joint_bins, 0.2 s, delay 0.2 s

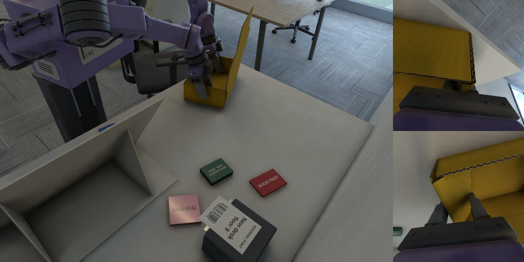R joints 117 -2 63 91 -62 -63 98, 472 122 56, 29 16 -94, -16 98 12, 50. L joints 160 19 -12 136 -131 -13 123, 436 340 25, 45 8 -89, -16 99 1, 13. Torso joints 648. Base. Camera 774 -587 596, -30 65 -70, 88 47 5

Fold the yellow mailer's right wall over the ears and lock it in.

130 127 127 130 125 129 131 134 128 128 128 128 128 128 128 13 128 128 128 128
